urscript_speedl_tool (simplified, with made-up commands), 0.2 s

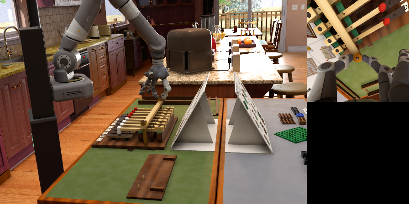R 7 489 1821, 0 100 0, -70 0 71, 23, tips 0 -25 175, 30 118 163, 0 21 178, -30 117 163. Base. Camera 627, -2 27 96, 100 6 0

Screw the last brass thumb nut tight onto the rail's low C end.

speedl(in_tool([-0.001, 0.002, -0.002, 0.00, 0.00, 2.05]), a=5)
rq_move(240)
set_thumb([0.000, 0.000, 0.000])
set_index([0.000, -0.026, 0.020])
set_middle([0.000, 0.000, 0.000])
set_ring([0.000, -0.025, 0.017])
set_base([0.000, 0.000, 0.00])
